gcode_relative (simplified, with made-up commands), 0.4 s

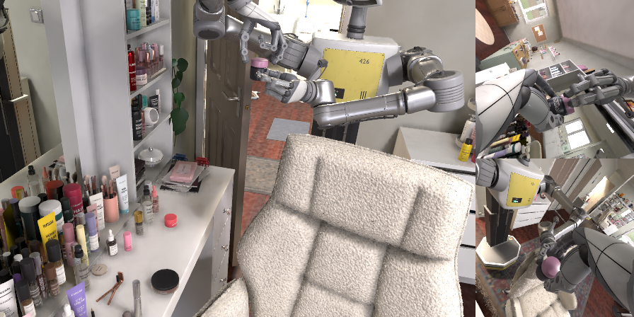R 561 -298 664, 0 0 -100, -36 93 0, 60, tips 12 13 134, 25 89 135, 7 89 136, -11 44 70. L 562 -291 624, 9 -93 34, -100 -8 6, 23, tips 14 -24 133, 18 -78 135, 7 -49 68, -11 -47 60. Camera 1656 -189 921, -88 -12 -45, -16 98 6

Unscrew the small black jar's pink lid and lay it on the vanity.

T1 G91 G1 X0.2 Y1.3 Z-3.4 A-0.1 B0.0 C-20.9 S60.1
T1 M100 (ring) 0.0 -0.6 1.0
T2 G91 G1 X0.0 Y0.0 Z0.0 A0.0 B0.0 C0.0 S7.9
T2 M100 (thumb) 1.0 0.2 0.0
